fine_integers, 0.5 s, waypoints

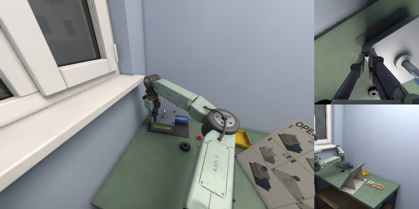R 753 213 104, 0 0 -100, 88 -47 0, 8. Base. Camera 242 27 535, 82 26 -51, 30 -95 0
75334,21346,10430,26896,16170,-3,813,0,0,0

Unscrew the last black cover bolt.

76101,21401,10340,13343,28438,-14,729,1,-4,-1
